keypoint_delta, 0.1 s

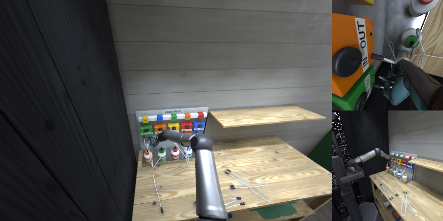R -153 688 740, -90 15 41, 17 98 2, 1, tips 18 35 106, 19 57 107, 7 45 63, -10 43 56, -22 42 51. Base. Camera 925, 0 47 88, 100 0 0

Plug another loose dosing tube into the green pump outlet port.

R500499501502504502500495502t503521487i505479486m500500500r500500500l500500500
